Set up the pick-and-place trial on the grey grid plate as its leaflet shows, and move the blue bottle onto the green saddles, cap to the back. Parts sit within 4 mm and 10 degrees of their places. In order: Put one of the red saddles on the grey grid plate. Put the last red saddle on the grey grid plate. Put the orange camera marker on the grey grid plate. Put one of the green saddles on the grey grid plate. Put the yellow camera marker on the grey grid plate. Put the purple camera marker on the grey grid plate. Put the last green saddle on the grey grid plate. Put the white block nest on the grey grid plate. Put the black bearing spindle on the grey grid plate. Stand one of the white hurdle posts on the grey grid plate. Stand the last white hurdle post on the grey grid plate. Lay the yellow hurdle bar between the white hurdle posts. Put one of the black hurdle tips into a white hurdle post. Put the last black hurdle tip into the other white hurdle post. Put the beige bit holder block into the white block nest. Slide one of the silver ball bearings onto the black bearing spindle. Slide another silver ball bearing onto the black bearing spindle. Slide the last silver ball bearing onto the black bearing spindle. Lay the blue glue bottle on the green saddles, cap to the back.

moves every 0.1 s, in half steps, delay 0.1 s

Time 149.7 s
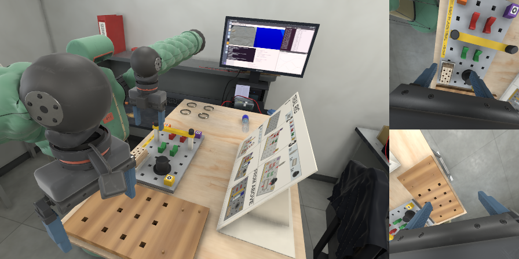C531 R469579303500600500445500417110e349558327 L471594406500600499595499468078e502541527

L555508596e536522582
L554508594e531522581
L554508594e529524582
L557508597e525526584
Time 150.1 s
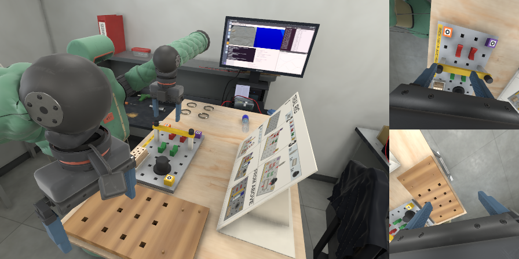C531 R469579303500600500445500417110e349558327 L484596426500600499595499467078e509544548

L555510596e520528584
L557510597e518532587
L558508596e515532585
L556508595e512532583
